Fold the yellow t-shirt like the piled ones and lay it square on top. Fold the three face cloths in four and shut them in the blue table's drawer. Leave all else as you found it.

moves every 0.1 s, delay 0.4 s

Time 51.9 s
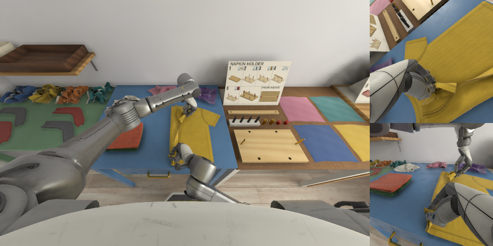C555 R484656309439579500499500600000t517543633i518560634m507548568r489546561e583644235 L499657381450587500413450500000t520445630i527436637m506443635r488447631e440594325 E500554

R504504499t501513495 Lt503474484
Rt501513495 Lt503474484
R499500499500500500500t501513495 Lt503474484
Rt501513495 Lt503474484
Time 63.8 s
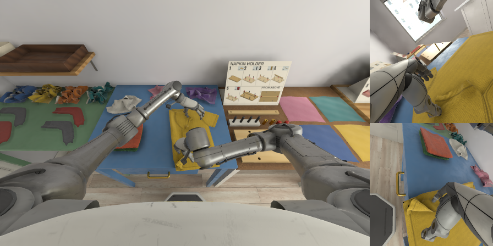C555 R500658309520596482428527564054t511503634i516599636m507547580r489544571e597606306 L516659376524597494406524525079t511497634i525402635m507402636r489401631e435607316 E500554

R511501490i500500501 L510499495
R512501490 L510499495
R512500491 L510499495
R512500493 L510498496
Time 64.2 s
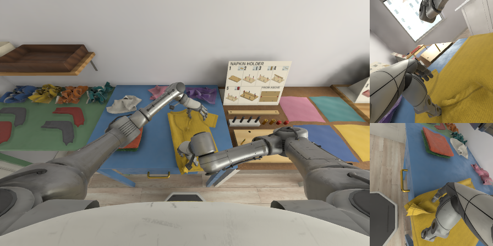C555 R505658304520596482428527564054t511503634i517598635m507547580r489544571e601607303 L521659374524597494406524525079t511497634i525402635m507402636r489401631e437608315 E500554

R513500494 L510498496
R513497496 L509496495
R512493498 L508493495
R509489499 L506489496
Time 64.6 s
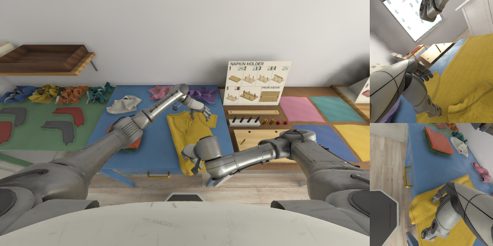C555 R510659301520596482428527564054t511503634i517599635m507547580r489543572e606607300 L525659373524597494406524525079t511497634i525402635m507402636r489401631e440609315 E500554

R505488500501500500500e506497498 L504487496
R494487499502498501500e492539466 L502489497
R497491499501499500500e477576426 L501492498
R506494499499501499500e465580411 L501492497
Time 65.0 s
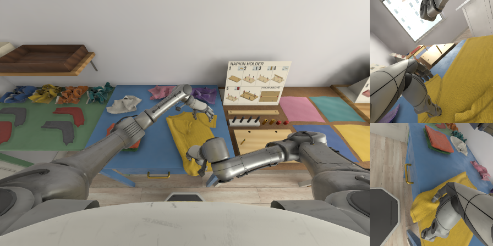C555 R515658299520596482428527564054t511503634i517599636m507547580r489544571e612605297 L529658371523597494406524525079t511497634i525402635m507402636r489401631e441609315 E500554

R508496498e461559427 L501492497
R505494498e454543442 L500493498
R503491500e438539444 L500490499
R503490499e433531451 L500488499
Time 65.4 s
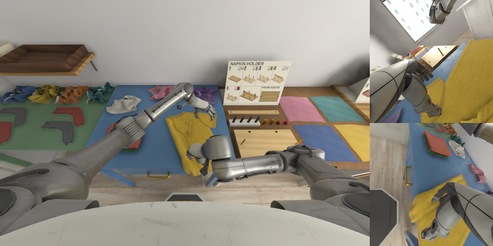C555 R515653299519597483427526563054t511503634i517598636m507547580r489543571e609619282 L531654370524597494406524525079t511497634i525402635m507402636r489401631e441608315 E500554

R502493498e456517473
Re483505493
hold
R500500499500500499500 L501499499
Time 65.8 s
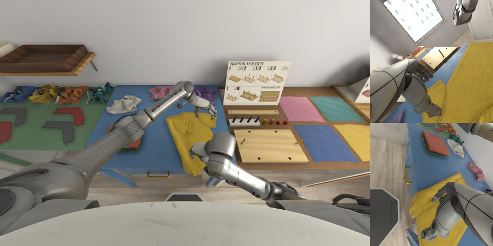C555 R519650300519596482428527564054t511503634i517598636m507547580r489543571e589640254 L531651370524597494406524525079t511497634i525402635m507402636r489401631e441608316 E500554

R501498500501499500500t501503500i500498500e488503493 L497499495500498501500
R508495504502494503500t500505500i500497500e454509468 L486501484500493504500
R514496505503491505500t500502500i499500500e436508458 L476502474501488507500
R510498501t500503501i499498500e457504474 L473503468501486508500
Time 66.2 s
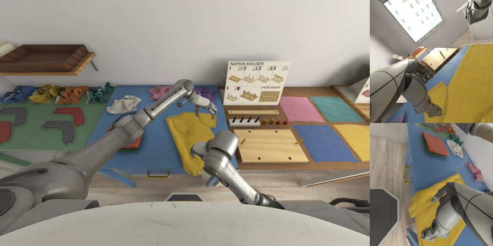C555 R520648300520596482428527564054t511503634i517598636m507547580r489543572e579644247 L532649370524597494406524525079t511497634i525402635m507402636r489401631e441607317 E500554

Rt500505500i500497500e485501493 L477503473500487507500
R501500501501500500500t500501500i500501500 L488503485
Rt500501500i500499500
Rt500498500 L501500499500500501500
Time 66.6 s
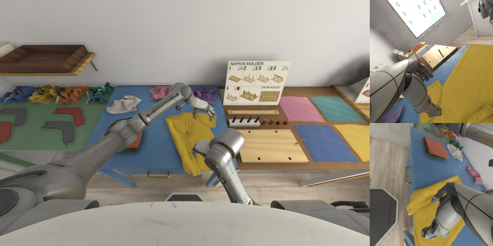C555 R523648301517597485422522559049t511506634i516596636m507547580r489543572e563647236 L526650364518598496403519516079t511497634i525402635m507402636r489401631e432612312 E500554

hold
Ri500499500 L500499499500500500500
hold
hold
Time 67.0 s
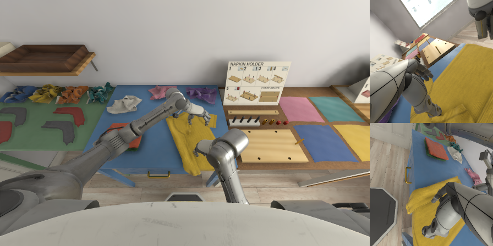C555 R524648302516598487421521558047t512509634i516596636m507547580r489543572e560647234 L520651358513599498401513504079t511497634i525402635m507402636r489401631e425617306 E500554

R500499499 L500500499
L500501499
L500501499
L500501499
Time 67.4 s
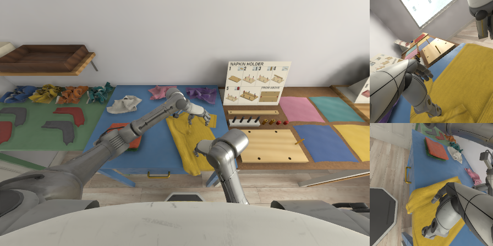C555 R524648302516598487422521558047t512508634i516594636m507547580r489543572e560647234 L520651358512599498401512504079t511497634i525402635m507402636r489401631e425617306 E500554

L500502499
L500502499
L500501499
L500501499
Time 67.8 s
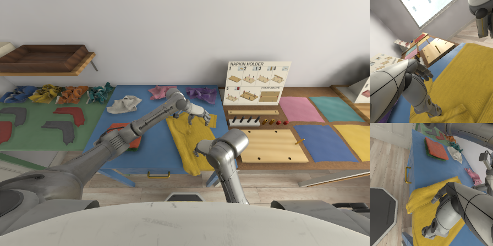C555 R524648302516598487422521558047t512508634i516594636m507547580r489543572e560647234 L520652358512599498401512504079t511497634i525402635m507402636r489401631e425617306 E500554

L500501499
hold
hold
hold
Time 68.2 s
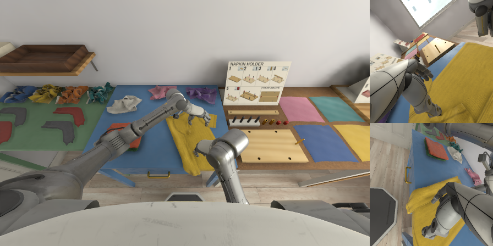C555 R524648302516598487422521558047t512508634i516594636m507547580r489543572e560647234 L520653358512599498401512504079t511497634i525402635m507402636r489401631e425618306 E500554

L497500501
L494501503
L491502505
L491502505
L491502505
L491501506
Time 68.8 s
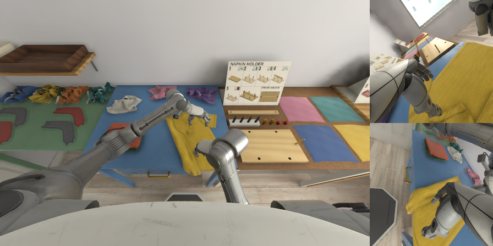C555 R524648302516598487422521558047t512508634i516594636m507547580r489543572e560647234 L520653358512599498401512504079t511497634i525402635m507402636r489401631e425618306 E500554

L491501506
L491501505
L490502505
L490502506
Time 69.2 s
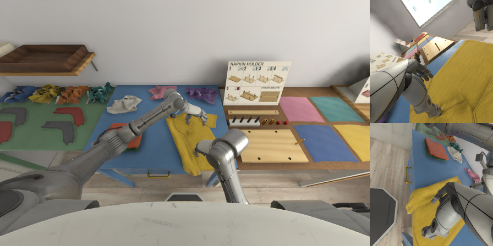C555 R524648302516598487422521558047t512508634i516594636m507547580r489543572e560647234 L516654361512599498401512504079t511497634i525402635m507402636r489401631e423617306 E500554

L491501506
L492501505
L491502505
L491502506
